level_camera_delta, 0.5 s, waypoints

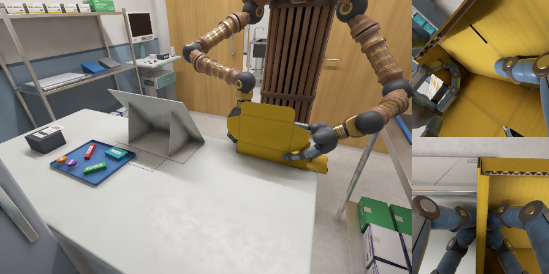R 147 525 813, 0 100 0, 33 0 -94, 10, tips 0 -16 171, 14 3 170, 3 13 171, -11 -5 169. L 329 501 716, -76 57 32, 52 82 -22, 115, tips 0 38 179, 90 -2 178, 0 -97 179, -65 -4 180. Base. Camera 549, -2 52 86, 100 4 0

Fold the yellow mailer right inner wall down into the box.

R498504496500500500491t500507497i486496492m497485490r513506492 L499507497503500505492t500489498i497503502m500500500r502512497 B500500500
